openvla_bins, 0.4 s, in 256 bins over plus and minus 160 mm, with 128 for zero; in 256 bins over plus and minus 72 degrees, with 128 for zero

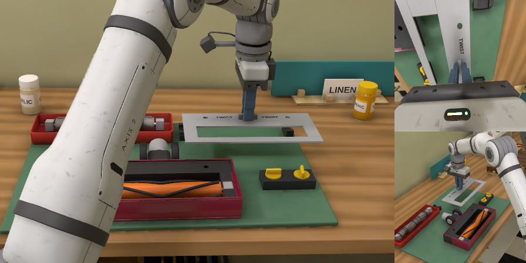R 102 -38 1123, -3 88 47, -7 -47 88, 7. Base. Camera 587, 3 -88 -47

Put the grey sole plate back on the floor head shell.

79 140 82 128 127 127 0 128 128 128
